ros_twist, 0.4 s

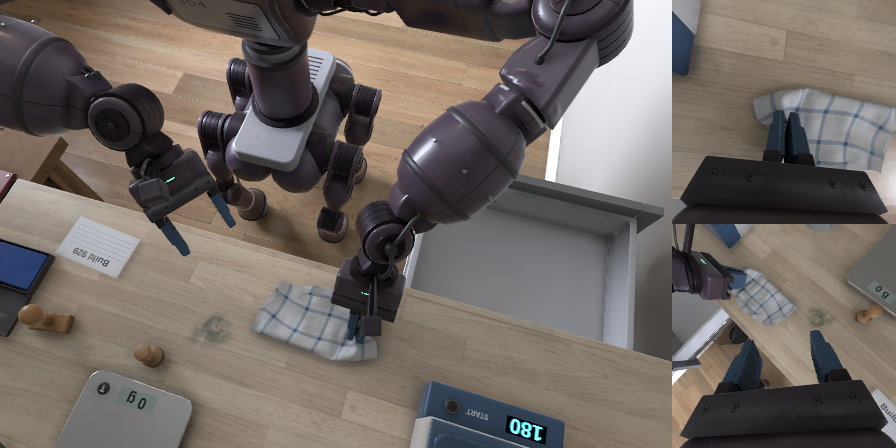R 630 158 1065, 42 56 -72, 79 -61 -1, 60. L 671 393 933, 61 -2 -79, -2 -100 1, 5. Camera 813 417 1625, -40 -14 -91, -29 96 -2

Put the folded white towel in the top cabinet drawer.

right_twist: {linear: {x: 0.000, y: 0.000, z: 0.000}, angular: {x: 0.00, y: 0.00, z: 0.00}}
right_gripper: {position: 0.060}
left_twist: {linear: {x: 0.000, y: -0.019, z: 0.131}, angular: {x: 0.00, y: 0.00, z: 0.00}}
left_gripper: {position: 0.006}
